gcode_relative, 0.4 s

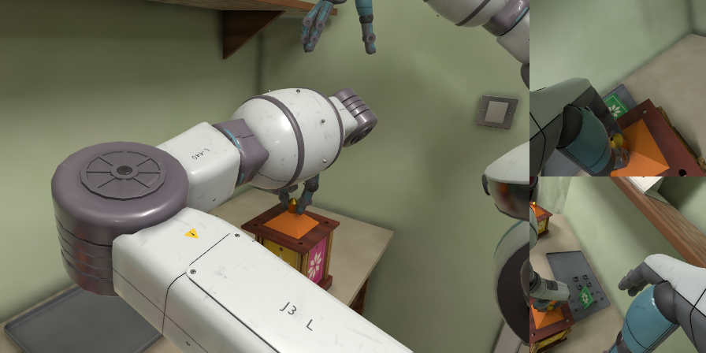R 598 -418 1397, 0 0 -100, 82 57 0, 119, tips 21 -14 152, 30 130 154, 6 130 155. L 604 -246 1057, 0 -1 -100, -100 10 0, 7, tips 22 -38 153, 24 -75 155, 9 -56 78. Base. Camera 283 417 1411, 48 -80 -37, -85 -53 4

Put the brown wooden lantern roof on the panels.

T2 G91 G1 X0.2 Y-22.9 Z-5.2 A-0.2 B-0.5 C0.5 S0.0
